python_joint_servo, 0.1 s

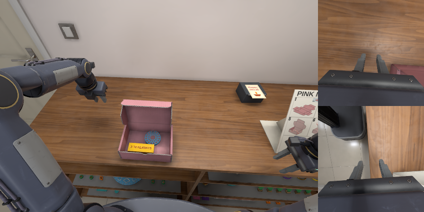R joints 41 15 -5 103 -3 58 -136, 318 -452 86, 0 24 -97, 100 3 1, 44. L joints 3 25 -7 88 -18 50 -2, 546 319 158, 26 0 -97, 0 -100 0, 30. Torso joints 551. Base. Camera 51 5 684, 67 5 -74, 7 -100 0
right.servo_j([0.720, 0.266, -0.085, 1.793, -0.056, 1.008, -2.371])
right.gripper.move(0.044)
left.servo_j([0.045, 0.442, -0.129, 1.535, -0.307, 0.867, -0.037])
left.gripper.move(0.030)
torso.move(0.551)
base.move(0.000, 0.000, 0.000)

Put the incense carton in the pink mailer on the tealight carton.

right.servo_j([0.797, 0.384, -0.100, 1.572, -0.032, 1.101, -2.472])
left.servo_j([0.045, 0.442, -0.129, 1.535, -0.307, 0.868, -0.036])
